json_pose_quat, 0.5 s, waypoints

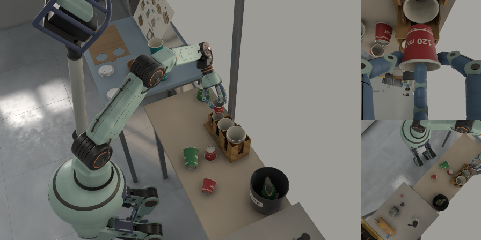R 522 225 170, 22 -64 -74, 94 -6 33, 34, tips 0 -36 146, 28 17 147, 5 -3 135. Base. Camera 249 -868 1437, 5 63 -77, 99 -15 -6
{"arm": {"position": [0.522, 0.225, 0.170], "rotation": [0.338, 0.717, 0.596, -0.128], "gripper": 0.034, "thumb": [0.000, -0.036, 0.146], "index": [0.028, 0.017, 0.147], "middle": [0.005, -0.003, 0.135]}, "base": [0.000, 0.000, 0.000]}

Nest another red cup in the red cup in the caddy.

{"arm": {"position": [0.522, 0.225, 0.120], "rotation": [0.329, 0.733, 0.582, -0.126], "gripper": 0.019, "thumb": [0.000, -0.032, 0.145], "index": [0.024, 0.012, 0.145], "middle": [0.005, -0.002, 0.135]}}
